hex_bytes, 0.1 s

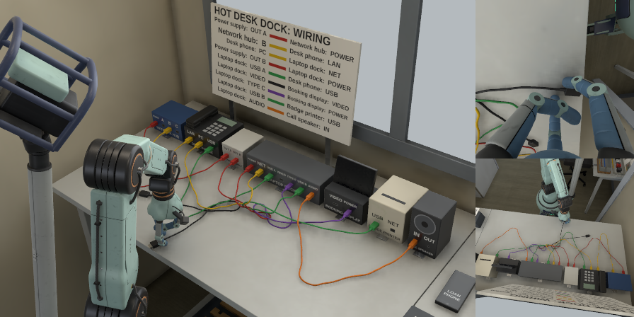R -274 1160 1272, -6 100 0, -98 -6 -19, 34, tips 0 28 102, 19 12 147, -20 12 146. Base. Camera 1179, -4 58 81, 100 7 0

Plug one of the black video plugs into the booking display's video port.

8018138017EB8067ABC37800800800800800800800800800800800800
